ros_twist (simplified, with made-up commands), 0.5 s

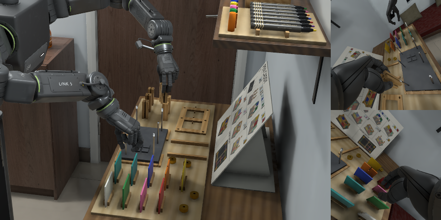R 485 -262 161, 0 0 -100, 100 0 0, 18, tips 13 24 105, 20 55 106, 5 55 105, -8 34 56, -18 32 50. L 532 103 186, 0 1 -100, -45 89 1, 16, tips 13 -27 104, 20 -55 105, 5 -56 105, -8 -35 47, -18 -35 43. Base. Camera 726 -1442 868, -11 89 -44, 99 14 4

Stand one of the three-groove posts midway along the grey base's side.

right_twist: {linear: {x: 0.000, y: -0.002, z: -0.001}, angular: {x: 0.00, y: 0.00, z: 0.00}}
right_gripper: {position: 0.019}
right_thumb: {thumb_x: 0.000, thumb_y: 0.000, thumb_z: 0.000}
right_index: {index_x: 0.000, index_y: 0.000, index_z: 0.000}
right_middle: {middle_x: 0.000, middle_y: 0.000, middle_z: 0.000}
right_ring: {ring_x: 0.000, ring_y: 0.000, ring_z: 0.000}
right_little: {little_x: 0.000, little_y: 0.000, little_z: 0.000}
left_twist: {linear: {x: 0.001, y: -0.144, z: -0.033}, angular: {x: -0.01, y: 0.00, z: -0.68}}
left_gripper: {position: 0.002}
left_thumb: {thumb_x: 0.000, thumb_y: 0.000, thumb_z: 0.000}
left_index: {index_x: 0.000, index_y: 0.000, index_z: 0.000}
left_middle: {middle_x: 0.000, middle_y: 0.000, middle_z: 0.000}
left_ring: {ring_x: 0.000, ring_y: 0.000, ring_z: 0.000}
left_little: {little_x: 0.000, little_y: 0.000, little_z: 0.000}
cmd_vel: {linear: {x: 0.000, y: 0.000}, angular: {z: 0.000}}
